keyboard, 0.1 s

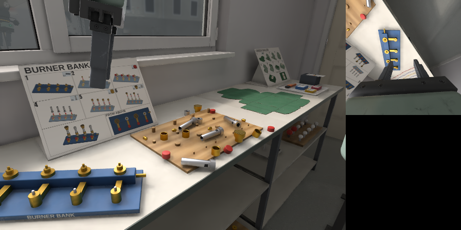R -109 58 317, -19 98 -4, 19 0 -98, 56. Base. Camera 358, 0 36 93, 100 -1 0

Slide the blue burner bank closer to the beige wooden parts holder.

> a21 f12 w14 e1 j1
